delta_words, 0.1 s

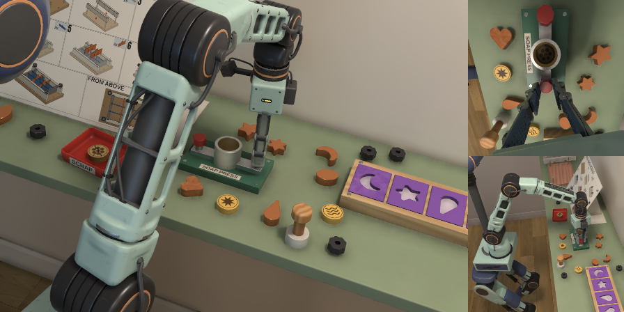R 121 799 1019, 0 100 0, 11 0 99, 27. Camera 1794, 6 62 78, 100 -9 0

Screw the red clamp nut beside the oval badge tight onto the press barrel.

R left 1 cw 27 close 27
